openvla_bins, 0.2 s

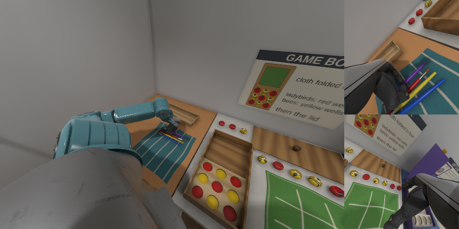R 461 192 235, 0 78 62, 86 -31 40, 96, tips 15 -12 123, 21 106 124, 4 106 125. L 5 104 660, -10 86 50, -55 37 -75, 0, tips 18 -34 107, 19 -56 108, 6 -44 67. Base. Head 60 38. Camera 504, 0 -78 -62

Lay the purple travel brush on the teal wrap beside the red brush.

128 128 128 128 128 128 255 128 128 128 128 128 128 128 128 128 128 131 130 128 128 128 1 128 128 128 128 128 128 128 128 129 128 128 128 128 128
